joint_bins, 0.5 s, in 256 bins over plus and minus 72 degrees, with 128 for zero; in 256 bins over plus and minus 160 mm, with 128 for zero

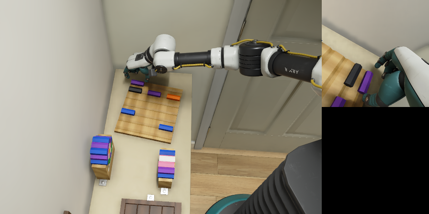R joints 4 54 56 51 -37 6, 363 -708 57, -1 -2 -100, 86 -52 0, 41, tips 15 8 125, 15 85 125, 6 44 74, -10 40 66, -22 39 59. Torso joints 452. Camera 533 33 1040, -19 -50 -85, -95 32 2

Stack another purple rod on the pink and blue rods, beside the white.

136 122 116 129 131 116 92 128 131 128 128 124 128 128 128 128 128 128 128 128 128 128 128
